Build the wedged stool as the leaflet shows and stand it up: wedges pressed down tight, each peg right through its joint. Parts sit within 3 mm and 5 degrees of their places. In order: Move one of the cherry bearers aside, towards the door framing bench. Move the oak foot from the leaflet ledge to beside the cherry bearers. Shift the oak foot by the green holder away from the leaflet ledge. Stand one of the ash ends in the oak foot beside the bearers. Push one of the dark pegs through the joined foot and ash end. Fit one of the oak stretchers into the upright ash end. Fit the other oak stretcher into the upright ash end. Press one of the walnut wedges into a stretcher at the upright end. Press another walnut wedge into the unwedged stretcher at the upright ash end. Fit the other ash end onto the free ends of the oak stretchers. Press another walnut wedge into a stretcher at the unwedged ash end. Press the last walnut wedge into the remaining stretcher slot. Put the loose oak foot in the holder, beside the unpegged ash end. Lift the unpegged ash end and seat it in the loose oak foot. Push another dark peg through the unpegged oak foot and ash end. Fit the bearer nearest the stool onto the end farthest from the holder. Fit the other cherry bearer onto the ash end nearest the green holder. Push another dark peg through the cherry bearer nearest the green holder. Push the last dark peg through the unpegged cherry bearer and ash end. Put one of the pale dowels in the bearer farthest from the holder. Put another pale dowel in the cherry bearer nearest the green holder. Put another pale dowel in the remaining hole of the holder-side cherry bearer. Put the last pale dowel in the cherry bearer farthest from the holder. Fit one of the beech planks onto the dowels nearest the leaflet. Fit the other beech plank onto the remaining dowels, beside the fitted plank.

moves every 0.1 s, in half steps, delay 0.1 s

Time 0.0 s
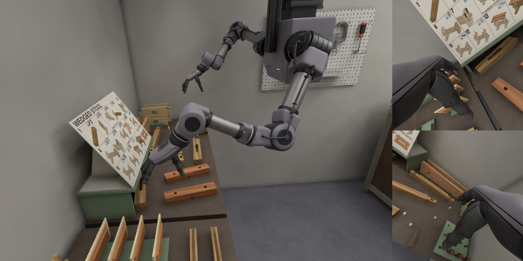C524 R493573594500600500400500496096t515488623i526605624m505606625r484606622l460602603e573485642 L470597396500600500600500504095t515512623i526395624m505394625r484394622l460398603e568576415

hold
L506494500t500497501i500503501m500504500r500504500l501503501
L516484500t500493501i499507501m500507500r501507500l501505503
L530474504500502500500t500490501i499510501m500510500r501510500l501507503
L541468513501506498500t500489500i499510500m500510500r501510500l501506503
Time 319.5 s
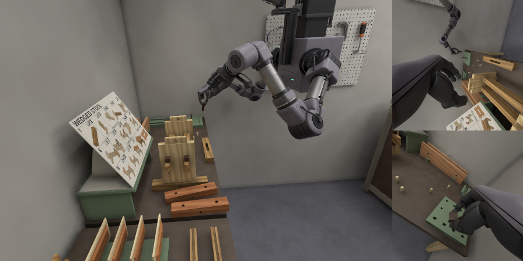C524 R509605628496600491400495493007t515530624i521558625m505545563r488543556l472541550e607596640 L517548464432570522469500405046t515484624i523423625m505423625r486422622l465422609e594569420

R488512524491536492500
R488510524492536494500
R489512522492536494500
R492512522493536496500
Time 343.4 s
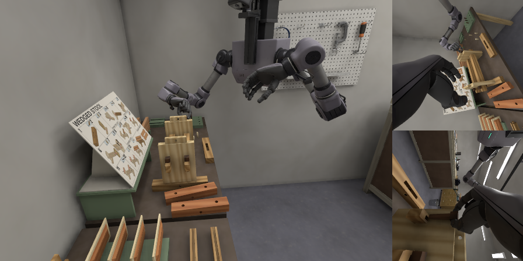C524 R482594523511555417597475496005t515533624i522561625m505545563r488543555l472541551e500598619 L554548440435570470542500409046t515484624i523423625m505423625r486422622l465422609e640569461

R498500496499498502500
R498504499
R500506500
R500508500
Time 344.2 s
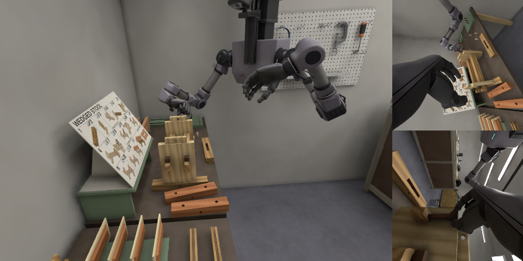C524 R482596522511555417597476497005t515533624i522561625m505545563r488543555l472541551e502599617 L554548440435570470542500409046t515484624i523423625m505423625r486422622l465422609e640569461

R500510500
R500510497
R500510497
R500510500
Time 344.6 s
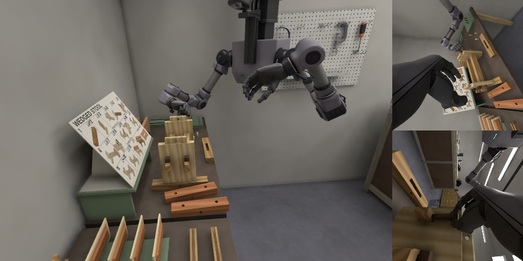C524 R482599521511555417597476497005t515533624i522561625m505545563r488543555l472541551e502600617 L554548440435570470542500409046t515484624i523423625m505423625r486422622l465422609e640569461

R500512500
R500512497
R500510497
R500510500
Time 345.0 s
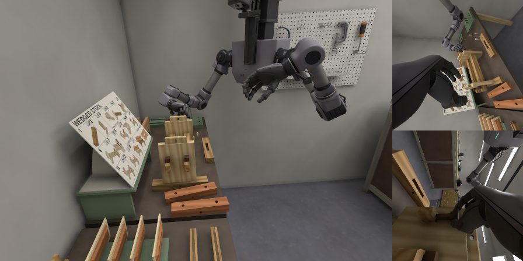C524 R482601521511555417597476497005t515533624i522561625m505545563r488543555l472541551e504600616 L554548440435570470542500409046t515484624i523423625m505423625r486422622l465422609e640569461

R500510500
R500510497
R500512497
R500512500
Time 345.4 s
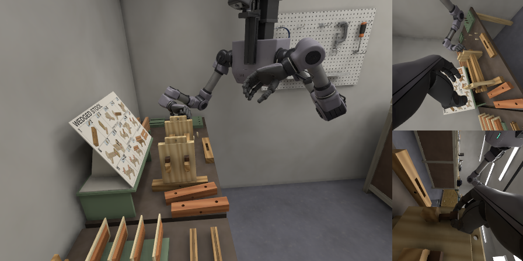C524 R482604521511555417597476497005t515533624i522561625m505545563r488543555l472541551e504601616 L554548440435570470542500409046t515484624i523423625m505423625r486422622l465422609e640569461

R500510500
R500510500
R500510500
R500506500
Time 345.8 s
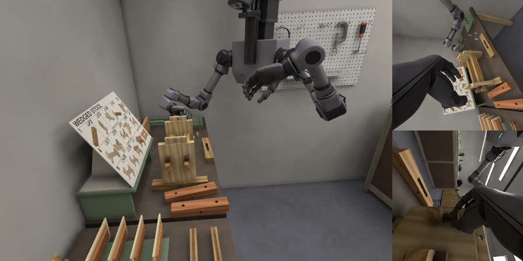C524 R482606521511555417597476497005t515533624i522561625m505545563r488543555l472541551e505601616 L554548440435570470542500409046t515484624i523423625m505423625r486422622l465422609e640569461

hold
hold
R500502500
R500506500
R501508498t504520493i498479491
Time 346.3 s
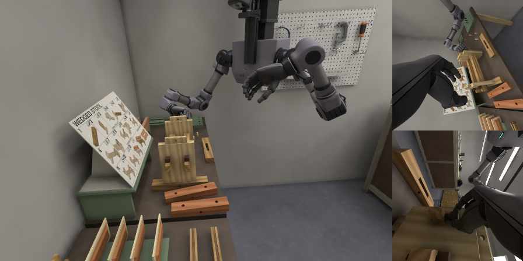C524 R482607521511555417597476497005t515533624i522561625m505545563r488543555l472541551e506601616 L554548440435570470542500409046t515484624i523423625m505423625r486422622l465422609e640569461

R501510498
R501510498502500501500
R500510500
R498510499
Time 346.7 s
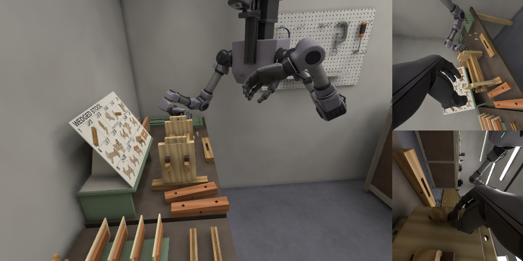C524 R482609520511555417597477497005t514533624i522561625m505545563r488543555l472541551e506602615 L554548440435570470542500409046t515484624i523423625m505423625r486422622l465422609e640569461

R498510499
R501508498
hold
hold
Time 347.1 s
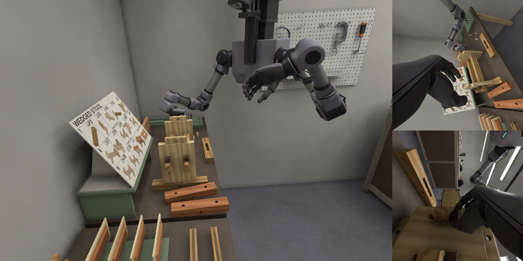C524 R482610520511555417597477497004t514533624i522561625m505545563r488543555l472541551e507602615 L554548440435570470542500409046t515484624i523423625m505423625r486422622l465422609e640569461

R500500500
hold
hold
hold
R500500500
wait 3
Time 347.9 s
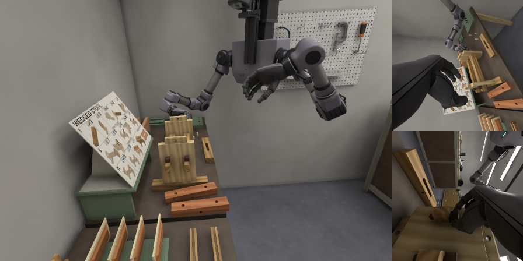C524 R482610521511555417597477497007t513532624i522563626m505545563r488543555l472541551e507602615 L554548440435570470542500409046t515484624i523423625m505423625r486422622l465422609e640569461

Rt505519494i498480492
Rt502509498i499490497
Rt499500500i500501500
Rt500499500
hold
Rt501499500i500500499
Ri500501500
Rt501494500i501505500m500500501r500499501l500500501
Rt501493499i501506500m500499505r500499505l500499504
Rt500495500i500504500m500498507r500497506l501497505
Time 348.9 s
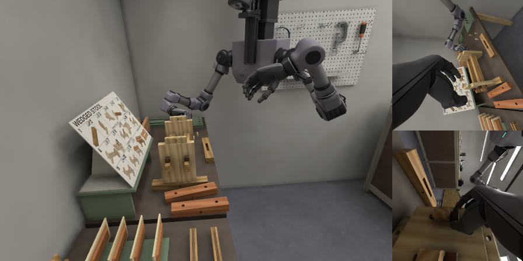C524 R482610520511555417597477497014t515526624i522567625m505544564r488542557l472540552e507602615 L554548440435570470542500409046t515484624i523423625m505423625r486422622l465422609e640569461

Rt500498500m500499507r500498507l501498506
Rm500500506r500499505
Rr500500504l500500503
Rm500501503
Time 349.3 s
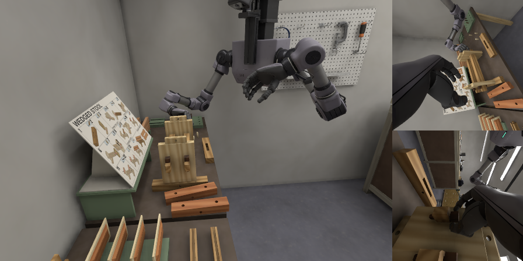C524 R482610520511555417597477497017t515524624i522569625m505543573r489540564l473538558e507602615 L554548440435570470542500409046t515484624i523423625m505423625r486422622l465422609e640569461

hold
Rm500500501r500500501
R499498504
R500496513
R498488527
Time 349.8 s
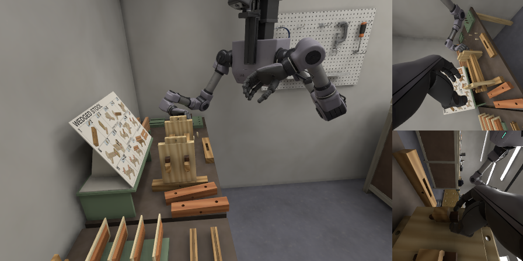C524 R482609522511555417597477497017t515524624i522569625m505543574r489540566l473538559e506602616 L554548440435570470542500409046t515484624i523423625m505423625r486422622l465422609e640569461

R494476542
R494472542
R496478533
R499488517498500499500
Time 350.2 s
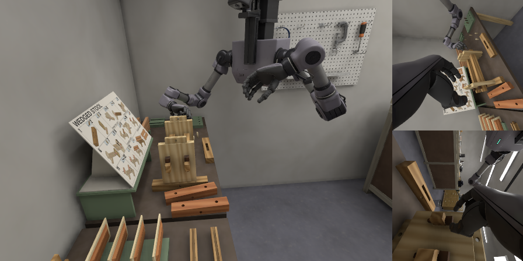C524 R481604530510556418597477497017t515524624i522569625m505543574r489540566l473538559e502598627 L554548440435570470542500409046t515484624i523423625m505423625r486422622l465422609e641569461

hold
R500500500
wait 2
Rt500499501i500502501m500500501
Rt500490502i501512502m500501513r500499506l500499502
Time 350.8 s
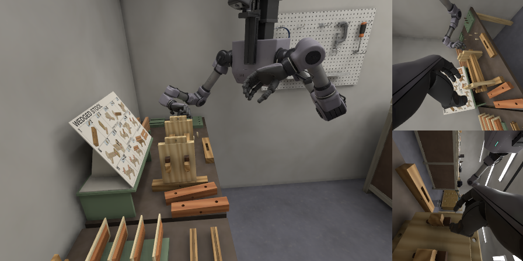C524 R481604531511555417597477497017t515524624i522570626m505543575r489540566l473538559e501597629 L554548440435570470542500409046t515484624i523423625m505423625r486422622l465422609e640569461

Rt500478502i502521502m500515535r501500526l501497517
Rt501470499i503530499m500545546r499526550l498512541
Rt501474497m500553534r495563547l491547545
Ri501514497m500544514r495564525l487566523
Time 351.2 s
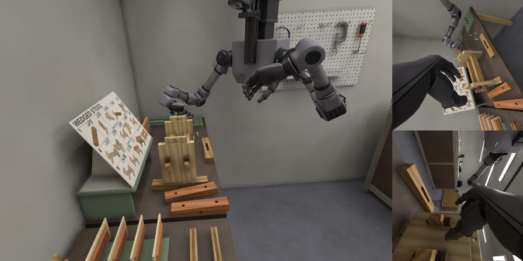C524 R481604530511555417597477497082t515494625i525600626m505582624r487566619l471552603e501597629 L554548440435570470542500409046t515484624i523423625m505423625r486422622l465422609e640569461

Rm500523501l490549501
Rm500511499r499513498l496518495
Ri500499501m500501500r500502499l499504498
R496496502503502500500t500503501i499494501m500494500r500496500l500499501
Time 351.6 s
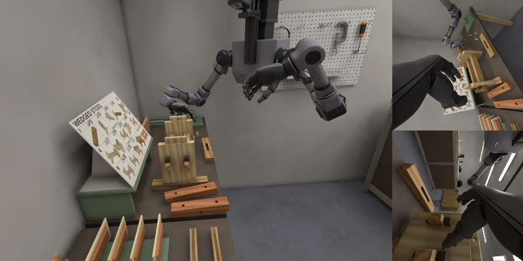C524 R481604530511555417597477497096t515488623i526605624m505605625r484605622l461599605e501597629 L554548440435570470542500409046t515484624i523423625m505423625r486422622l465422609e640569461

R492492504504504498500t500507501i499490501m500490500r501493500l501496502
R484482507509508495500t500510501i499490500m500490500r501491500l501494503
R476470514518514491500t500510500m500490500r501490500l502493503
R469460518523516491500t499510500i499494499m500495500r501489500l502493503
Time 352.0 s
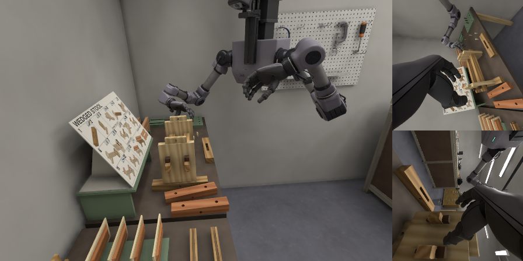C524 R477600532508561421596473489079t516498624i525592626m505593625r485595622l462594607e498594631 L554548440435570470542500409046t515484624i523423625m505423625r486422622l465422609e641569461

R466454519525520489500t499505500i500497500m500495500r500495500l501497501
R469452518523522488500t500505500i500496500r500496500l501497501
R471450520523522488500t500506500i500498500
R473450519522524487500t500501500i500499500r500499500
